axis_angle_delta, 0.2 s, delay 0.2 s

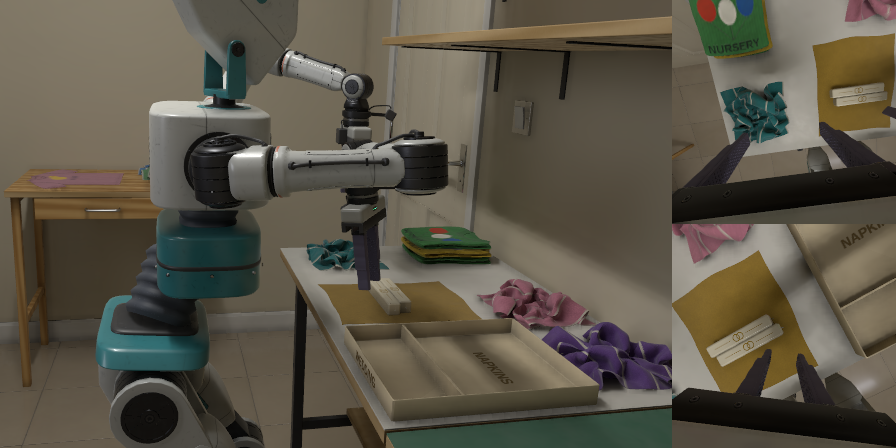R 368 -29 77, 13 -2 -99, -61 -79 -7, 46. L 406 282 198, 0 0 -100, 0 -100 0, 128. Base. Camera -30 -1318 513, 23 94 -23, 97 -23 5

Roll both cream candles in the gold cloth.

right position: -2.3 -1.3 -1.4; rotation: -0.19 -0.17 0.97 15.5; gripper: 4.1
left position: 0.0 0.0 0.0
base: 0.0 0.0 0.0
